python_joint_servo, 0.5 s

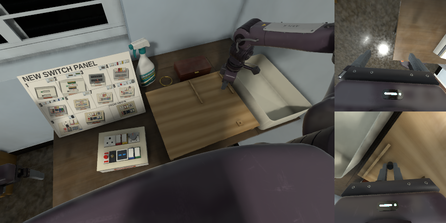R joints 95 61 -125 76 -61 9 -120, 489 -461 91, 1 0 -100, -73 69 0, 17. L joints 93 92 -112 115 -73 -8 112, 333 420 127, 0 0 -100, 0 -100 0, 110. Torso joints 744. Base. Head -20 60. Camera 118 -23 698, 47 -17 -87, -34 -94 0
right.servo_j([1.663, 1.072, -2.176, 1.334, -1.058, 0.158, -2.094])
right.gripper.move(0.017)
left.servo_j([1.623, 1.608, -1.956, 2.014, -1.267, -0.142, 1.955])
left.gripper.move(0.110)
torso.move(0.744)
base.move(0.000, 0.000, 0.000)
head.move(-0.348, 1.049)

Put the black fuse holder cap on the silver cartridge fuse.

right.servo_j([1.762, 1.066, -2.174, 1.669, -1.127, 0.052, -2.028])
right.gripper.move(0.000)
left.servo_j([1.628, 1.609, -1.951, 2.016, -1.277, -0.139, 1.957])
torso.move(0.742)
